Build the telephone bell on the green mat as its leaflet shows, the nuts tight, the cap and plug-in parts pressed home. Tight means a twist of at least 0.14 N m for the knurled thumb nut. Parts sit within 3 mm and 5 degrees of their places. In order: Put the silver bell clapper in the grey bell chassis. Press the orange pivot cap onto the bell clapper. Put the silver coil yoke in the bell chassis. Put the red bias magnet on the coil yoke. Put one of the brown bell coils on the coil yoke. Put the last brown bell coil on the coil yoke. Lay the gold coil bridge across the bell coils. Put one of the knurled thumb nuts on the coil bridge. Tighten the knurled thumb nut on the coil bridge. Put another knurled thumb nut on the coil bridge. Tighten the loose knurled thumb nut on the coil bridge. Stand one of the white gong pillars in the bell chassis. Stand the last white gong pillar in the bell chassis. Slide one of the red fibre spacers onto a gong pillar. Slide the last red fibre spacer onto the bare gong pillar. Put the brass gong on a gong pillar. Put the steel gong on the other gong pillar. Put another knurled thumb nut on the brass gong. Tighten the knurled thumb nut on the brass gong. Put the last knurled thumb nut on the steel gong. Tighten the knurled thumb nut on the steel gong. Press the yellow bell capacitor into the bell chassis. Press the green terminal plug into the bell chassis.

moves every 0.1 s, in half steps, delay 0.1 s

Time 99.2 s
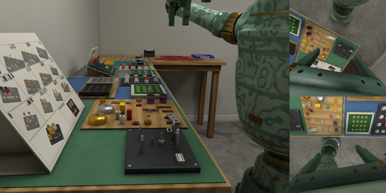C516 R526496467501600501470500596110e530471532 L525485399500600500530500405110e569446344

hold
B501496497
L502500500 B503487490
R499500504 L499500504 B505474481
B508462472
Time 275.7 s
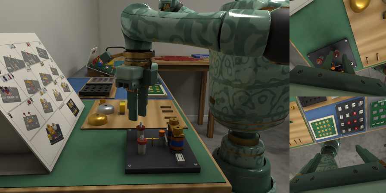C516 R518496533501600500494500600110e538471595 L490553382500600500548500588029e552503346

L436498560500442500540
L432500564498438500533
L432500564500436500500e428520563
L430500564500436502500
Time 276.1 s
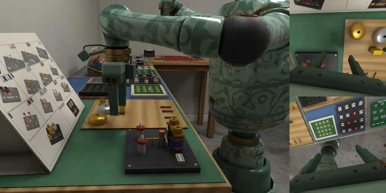C516 R518497533501600500494500600110e538471595 L477553394501600500510500599070e540505354

L434506562500440502500
L441510557500446500500
L457516540500460500500
L475518524498476502500
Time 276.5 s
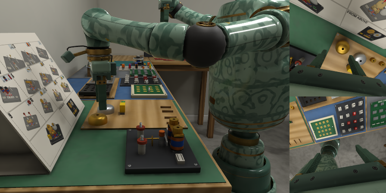C516 R518497533501600500494500600110e538471595 L463555408501600500465500594070e524508372

L489514510498490502500
L495508505500496502500
hold
hold
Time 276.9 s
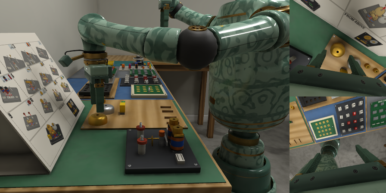C516 R518497533501600500494500600110e538471595 L461557409500600500460500592070e523510374

hold
L502512500
L502528500
L500538498
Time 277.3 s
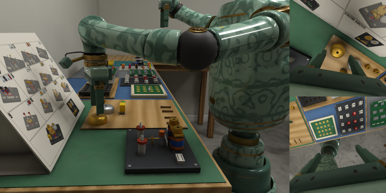C516 R518497533501600500494500600110e538471595 L461560409500600500460500592070e524512374

L500542498
L502534500
L502522502
hold
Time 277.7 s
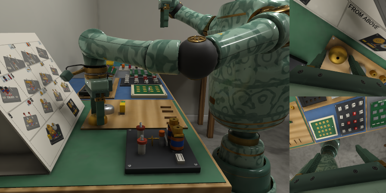C516 R518497533501600500494500600110e538471595 L461567409500600500460500592070e524516374

hold
L500498500500500500482
hold
hold
